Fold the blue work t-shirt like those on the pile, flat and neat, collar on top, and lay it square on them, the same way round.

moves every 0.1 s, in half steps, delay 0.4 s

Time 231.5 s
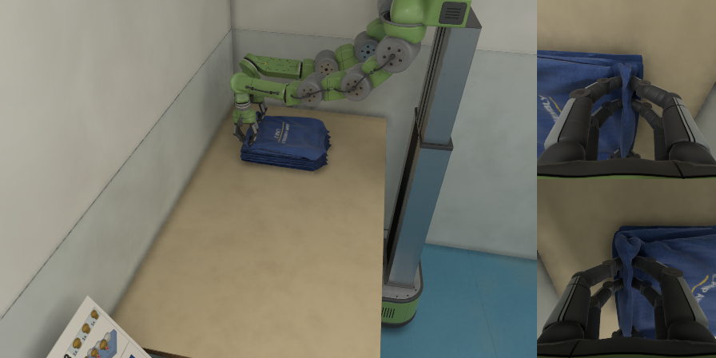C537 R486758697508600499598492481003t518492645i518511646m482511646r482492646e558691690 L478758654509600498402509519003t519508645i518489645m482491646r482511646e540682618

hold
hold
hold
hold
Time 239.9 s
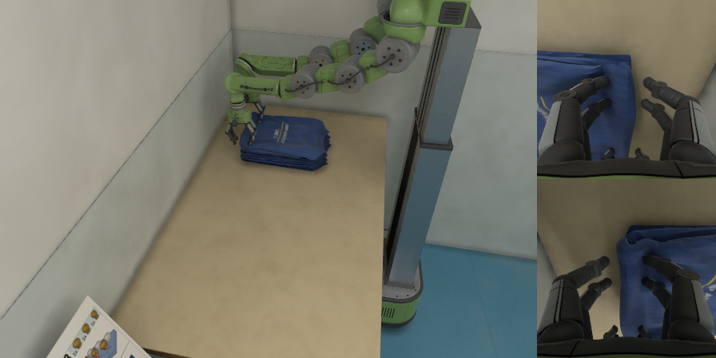C537 R482758698509600498598491481045t518470646i518531646m482531647r482469646e553687690 L473758655509600498402509519045t518530646i518469646m482470646r482531646e534676621

R518450497501500506500t500482500i500519500m500519500r500481500 L517448493501500506500t500516500i500481500m500482500r500519500
R521450498502500504500t500482500i500519500m500519500r500481500 L520450491t500518500i500481500m500482500r500519500
R523454499502500504500t500484501i500519500m500518500r500482500 L523454488502500504500t500516501i500481500m500482500r500518500
R526456500t500491501i500513500 L524456485t500513500
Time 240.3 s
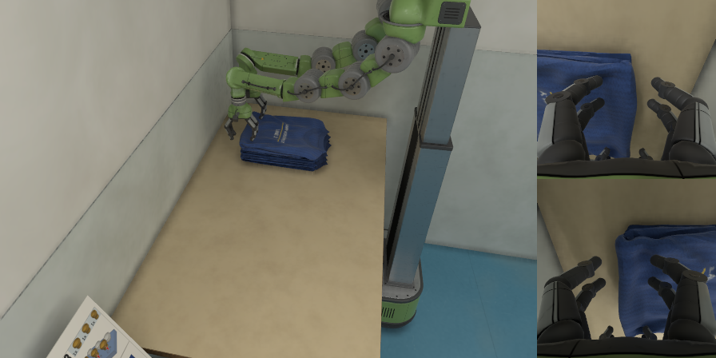C537 R482751698506600499598494481073t518455646i518544647m482544647r482456647e556688690 L474751654506600499402506519072t518545647i518456647m482455647r482544647e538680618

R531458502501500502500t500495501 L526458480499500503500
R536458502502500504500t500496499i500501500 L531458476499500503500t500503499i500499500
R543460503t500498499 L535460474499500503500
R546460506501500502500t500499499 L538460471501500502500
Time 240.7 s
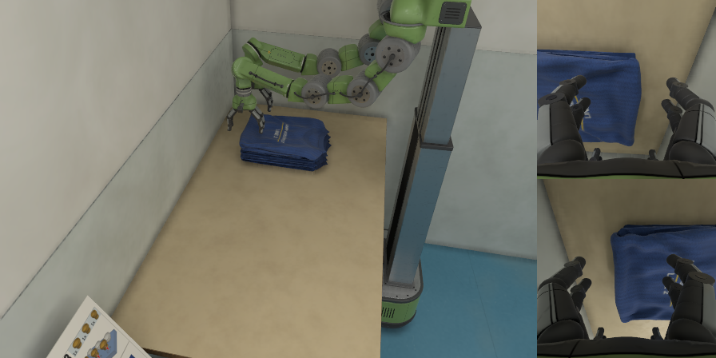C537 R487739697501600500598499481125t518430647i518571647m482571647r482430647e563689689 L478739652501600500402501519124t518569647i518429647m482429647r482570647e546684615

R549462507501500502500 L542462465501500502500
R553466508501500502500 L544466461499500503500
R559468510501500502500 L548470460499500503500
R564472512501500502500 L551472456499500503500
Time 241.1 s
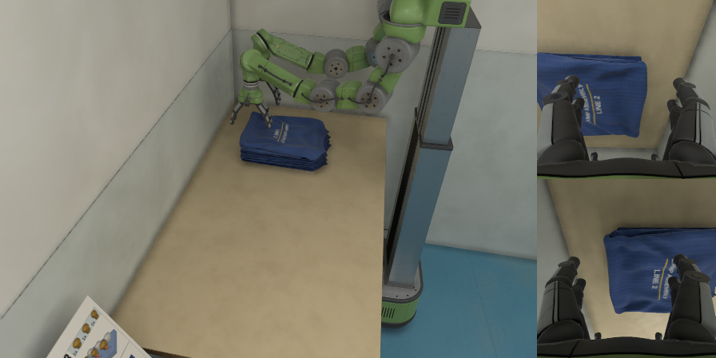C537 R494731698498600501598502481126t518426647i518574647m482574647r482426647e569689689 L484732648499600500402499519126t518574646i518426647m482426647r482574647e551685612

R566474513501500502500 L554474453499500503500
R571478513501500502500 L558478451501500502500
R574482514501500502500 L559482449501500502500
R568486512501500502500e534498498 L553486451499500503500e558488469
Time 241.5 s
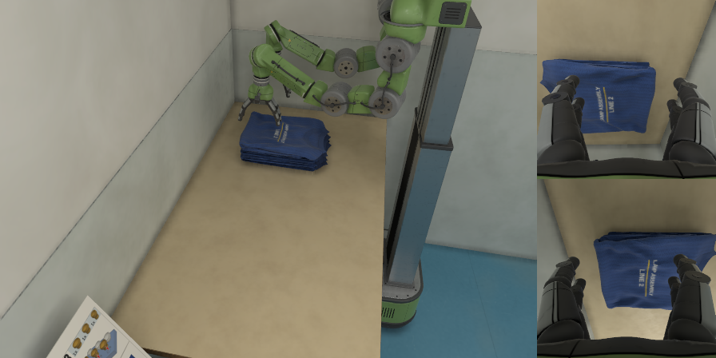C537 R507723700495600501598505481126t518426646i518574647m482574647r482426647e583688689 L494723639496600501402495519126t518574646i518426647m482426647r482574647e564686604

R559490512501500502500 L547492458e552490474
R545498509 L538496466
R534500507 L527498477500500500500
R517500504 L514500487
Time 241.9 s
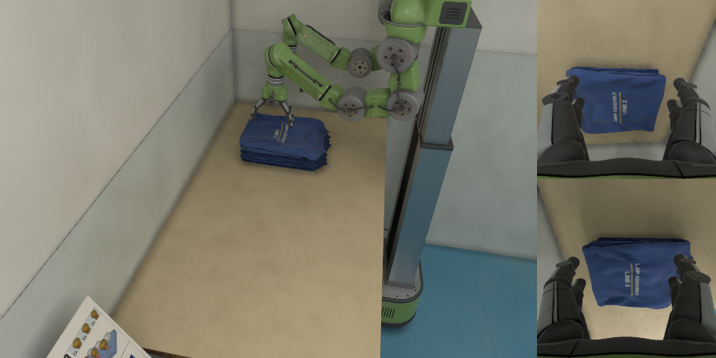C537 R520719703493600502598508481126t518426646i518574647m482574647r482426647e594688688 L505719629493600502402493518126t518574646i518426647m482426647r482574647e574686598

R506500499
R502500499
hold
hold
